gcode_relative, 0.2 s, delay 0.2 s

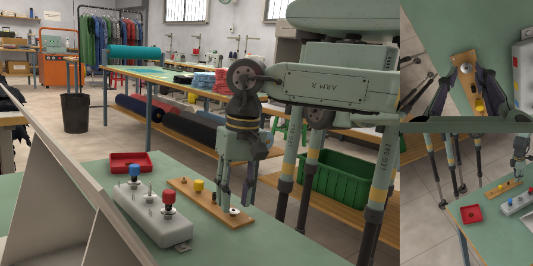R 607 -58 847, 0 0 -100, 83 -55 0, 38. Camera 1133 233 1143, -77 -58 -27, -61 79 7

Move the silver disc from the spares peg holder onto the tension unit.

G91 G1 X-0.2 Y0.2 Z-2.3
